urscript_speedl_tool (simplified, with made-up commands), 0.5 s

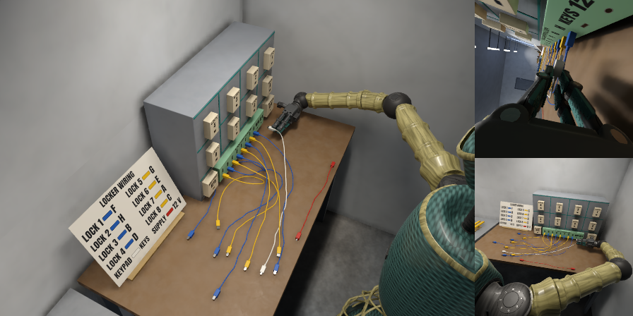R 196 1190 1397, -59 14 -79, 7 99 12, 14. Base. Camera 1265, 0 71 71, 100 0 0

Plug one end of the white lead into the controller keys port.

speedl(in_tool([0.072, 0.038, 0.013, 0.23, -0.09, 0.02]), a=5)
rq_move(255)
set_base([0.000, 0.000, 0.000])
